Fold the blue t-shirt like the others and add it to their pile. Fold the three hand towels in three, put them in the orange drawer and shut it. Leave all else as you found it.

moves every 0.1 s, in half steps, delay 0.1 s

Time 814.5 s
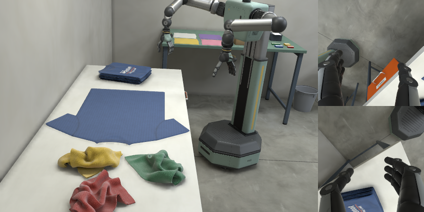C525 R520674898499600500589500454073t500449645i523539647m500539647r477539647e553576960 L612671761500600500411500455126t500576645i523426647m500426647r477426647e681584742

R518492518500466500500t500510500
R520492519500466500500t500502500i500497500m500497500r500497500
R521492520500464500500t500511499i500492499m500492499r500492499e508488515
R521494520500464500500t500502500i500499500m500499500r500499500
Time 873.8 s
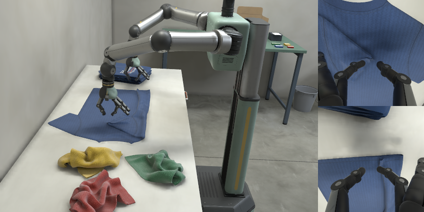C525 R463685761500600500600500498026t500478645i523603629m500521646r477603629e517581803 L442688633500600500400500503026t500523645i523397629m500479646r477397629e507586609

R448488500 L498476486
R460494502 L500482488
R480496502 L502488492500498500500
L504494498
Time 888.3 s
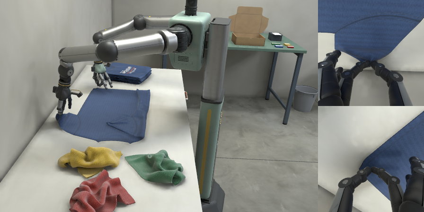C525 R408698759500600500580500440000t500492644i523592638m500506647r477591638e474597780 L379692638482598501494500400000t500509646i523423645m500491647r477423645e449597596

Ri500499500
Rt500502499i500502498
Ri500502499
Ri500500499
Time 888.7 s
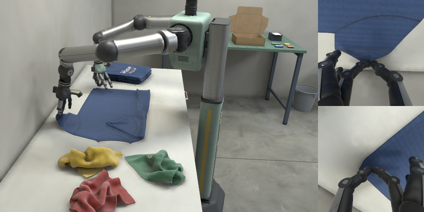C525 R408698759500600500580500440000t500492644i523593637m500507647r477591638e474597780 L379692638482598501494500400000t500509646i523423645m500491647r477423645e449597596

Ri500498501
Ri500502498
hold
hold
L502496501
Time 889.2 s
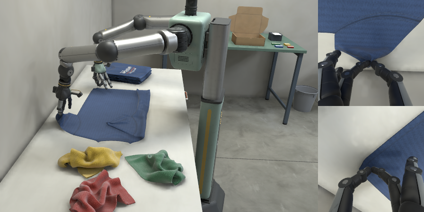C525 R408698759500600500580500440000t500492644i523591639m500507647r477591638e474597780 L379692638482598501494500400000t500509646i523423645m500491647r477423645e449597596

hold
Rt500501499i500505496
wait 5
R502498501t500500499i500503498m500499499r500501500
R502498499498502501500t500490501i500504497m500509501r500506496
R501500498498504501500t500480501i500510492m500520501r500509493
R499500496500506500500t500478501i500507494m500522501r500510492
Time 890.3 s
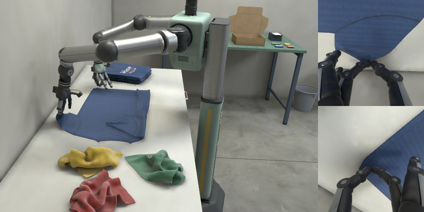C525 R408698759500600500579500439004t500488644i523593637m500510647r477594636e474597780 L379692638482598501494500400000t500509646i523423645m500491647r477423645e449597596

R497500497500506500500t500484500m500516500
R497500497500506500500t500492500i500504497
R504498501500500500500i500506495m500502500 L504500499498500499500t500490496m500517493
hold
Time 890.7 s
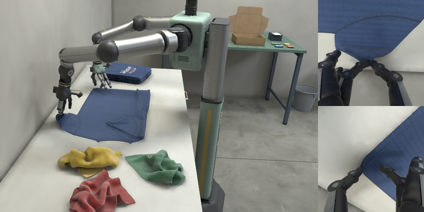C525 R407698758500600500577500436040t500470645i523597634m500528647r477602629e473598777 L379692638482598502494501400000t500508645i523423645m500490648r477423645e449597595

Rt500501500i500504496m500499500
Ri500502498
hold
Lt500491496m500515494
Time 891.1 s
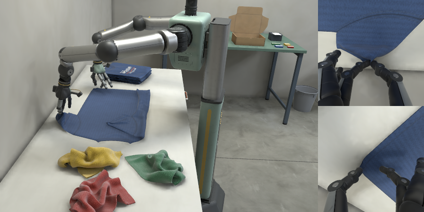C525 R407698758500600500578500437040t500471645i523602630m500528647r477602629e474598778 L379692639481598502493501400000t500508646i523423645m500490648r477423645e449597595

Rt500501500m500499499
hold
hold
Lm500515493
hold
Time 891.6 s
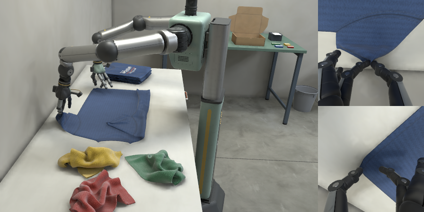C525 R407698758500600500578500437038t500471645i523602629m500527646r477602629e474598778 L379692639481598502493500400000t500508646i523423645m500491648r477423645e449597595

hold
hold
hold
hold
hold
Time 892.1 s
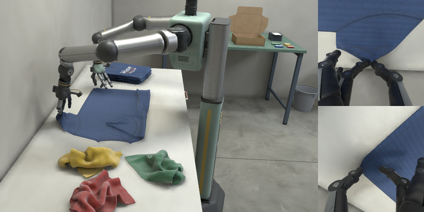C525 R407698758500600500578500437038t500472645i523602629m500527646r477602629e474598778 L379692639481598502493500400000t500508646i523423645m500491648r477423645e449597595

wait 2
R501498498
R499498496500504500500
R494500493500508500500
R493502490501510502500
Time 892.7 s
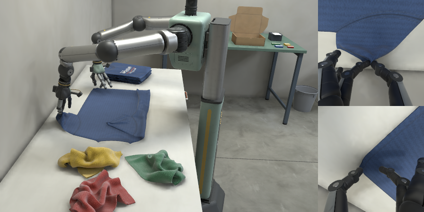C525 R406698758500600500576500435038t500472645i523602629m500527646r477602629e473598777 L379692639481598502493500400000t500508646i523423645m500491648r477423645e449597595

R493502491501510502500
R496504493500510500500
R499506496500510500500
R499508498500508500500
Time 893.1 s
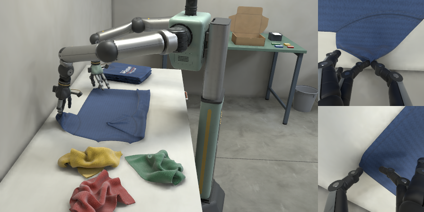C525 R404700756500600500571500429038t500472645i523602629m500527646r477602629e472601771 L379692639481598502493500400000t500509646i523423645m500491648r477423645e449597595

R502514501501506502500
R504520501
R505520503
R504516501
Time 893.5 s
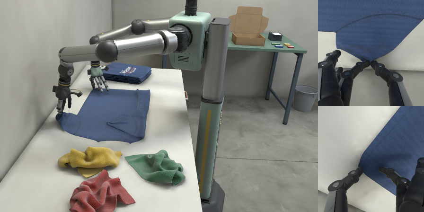C525 R404703756500600500569500427038t500472645i523602629m500527646r477602629e472603770 L379692639481598502493500400000t500509646i523423645m500491648r477423645e449597595

R504508501
hold
Rm500500501
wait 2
Rm500500501
